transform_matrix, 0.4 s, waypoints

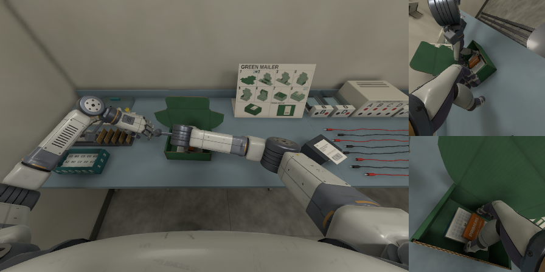R 538 77 57, 2 0 -100, 99 -14 2, 89, tips 15 -6 125, 21 96 127, 4 99 125, -13 100 121, -27 96 107. L 519 274 128, 20 -1 -98, 4 100 0, 33, tips 15 -23 124, 21 -71 125, 4 -71 125, -13 -72 121, -27 -73 109. Base. Head 0 52. Camera 125 0 636, 62 0 -79, 0 -100 0
right matrix: 0.144 0.989 0.015 0.538 0.990 -0.144 0.000 0.077 0.002 0.015 -1.000 0.057; gripper: 0.089; thumb: 0.015 -0.006 0.125; index: 0.021 0.096 0.127; middle: 0.004 0.099 0.125; ring: -0.013 0.100 0.121; little: -0.027 0.096 0.107
left matrix: -0.978 0.041 0.204 0.519 0.041 0.999 -0.008 0.274 -0.204 0.001 -0.979 0.128; gripper: 0.033; thumb: 0.015 -0.023 0.124; index: 0.021 -0.071 0.125; middle: 0.004 -0.071 0.125; ring: -0.013 -0.072 0.121; little: -0.027 -0.073 0.109
base: 0.000 0.000 0.000
head: -0.001 0.906

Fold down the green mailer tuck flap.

right matrix: 0.146 0.978 0.151 0.518 0.989 -0.146 -0.010 0.075 0.012 0.150 -0.989 0.116; gripper: 0.071; thumb: 0.015 0.006 0.125; index: 0.021 0.093 0.126; middle: 0.004 0.087 0.125; ring: -0.013 0.087 0.121; little: -0.028 0.084 0.110
left matrix: -0.978 0.041 0.204 0.519 0.041 0.999 -0.008 0.273 -0.205 0.001 -0.979 0.128; index: 0.022 -0.071 0.125; middle: 0.004 -0.072 0.125; ring: -0.013 -0.071 0.121; little: -0.027 -0.074 0.109
head: -0.003 0.907
